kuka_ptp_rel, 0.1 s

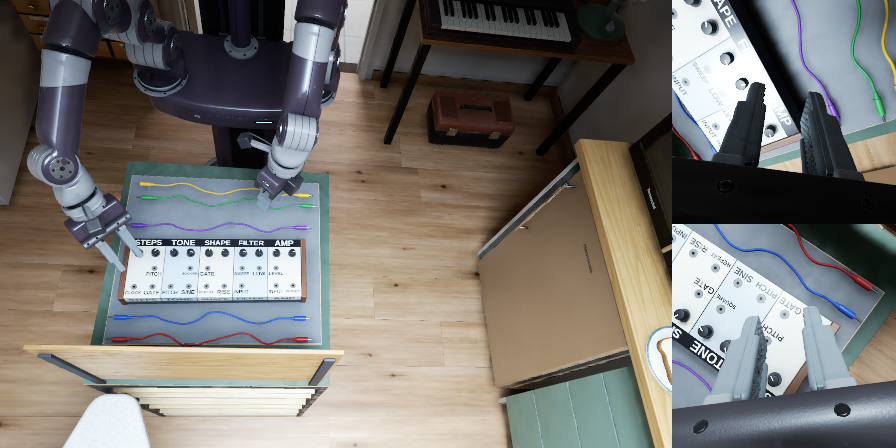R joints 9 29 1 96 43 42 96, 570 -172 181, 39 39 -83, 71 -70 1, 30. L joints -8 7 13 108 15 46 51, 422 95 178, 10 -21 -97, -79 58 -21, 30. Torso joints 692. Base. Camera 925 106 1111, -43 13 -89, 1 99 14

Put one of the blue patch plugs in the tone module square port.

R: PTP_REL {A1 -0.25, A2 0.57, A3 -0.11, A4 -0.77, A5 0.20, A6 -0.17, A7 0.57}
L: PTP_REL {A1 0.52, A2 0.60, A3 -0.01, A4 -0.58, A5 0.62, A6 -0.66, A7 2.55}
